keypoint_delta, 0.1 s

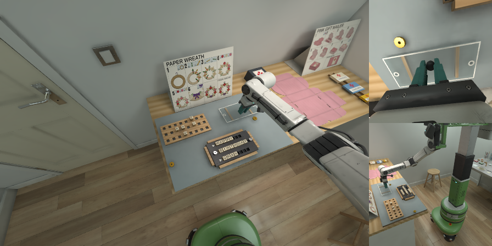R 353 619 428, 0 100 0, -94 0 -35, 21. Base. Head -20 61. Camera 671, 0 87 49, 100 0 0

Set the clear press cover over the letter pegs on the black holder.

R500487500490501497510501504 B500500500 E501500
